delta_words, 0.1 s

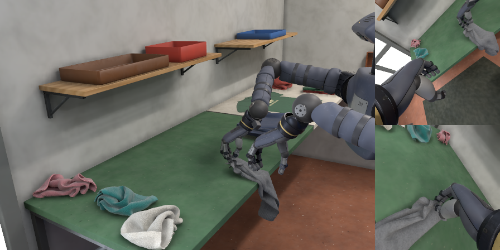R 147 592 1302, 1 100 0, -100 1 7, 0, tips 14 46 121, 22 57 126, 4 58 125, -13 51 122, -28 53 109. L 212 454 928, 0 100 0, 77 0 -64, 52, tips 15 -13 124, 21 -80 125, 4 -80 125, -13 -81 122, -27 -83 109. Base. Camera 647, -2 32 95, 100 5 0

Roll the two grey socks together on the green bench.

R left 34 down 2 away 2 tipaway 0t507533479i497473487m500488494r500500500l500500500 L right 0 tipaway 0 open 1t500500500i500500500m500501500r500500500l500500500 B500500500
